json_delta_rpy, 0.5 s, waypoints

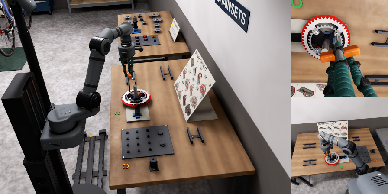R 424 382 189, 0 0 -100, -76 65 0, 27. Base. Camera 455 -1169 1070, 3 82 -57, 100 -8 -5

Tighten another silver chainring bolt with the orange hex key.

{"arm": {"position": {"x": 0.1, "y": -1.0, "z": 1.0}, "rotation": {"roll": 0.3, "pitch": 0.0, "yaw": -8.3}, "grip": 0.00}}
